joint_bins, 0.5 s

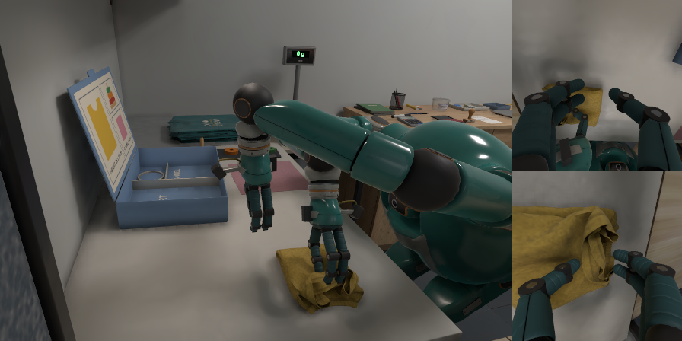R joints 135 25 -73 81 97 -70 -3, 492 214 803, 5 42 -90, 0 91 42, 45, tips 0 -32 145, 12 31 146, -12 30 146. L joints 143 51 -80 64 -72 106 -42, 614 121 886, -7 0 -100, 0 -100 0, 33, tips 0 25 145, 12 -25 147, -12 -25 147. Torso joints 224. Base. Camera 777 671 1243, -25 -88 -40, -97 26 4

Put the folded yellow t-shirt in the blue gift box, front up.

129 126 131 123 131 126 124 91 128 128 128 128 128 128 128 128 128 128 128 128 128 128 128 128 68 128 128 128 128 128 128 128 128 128 128 128 128 128
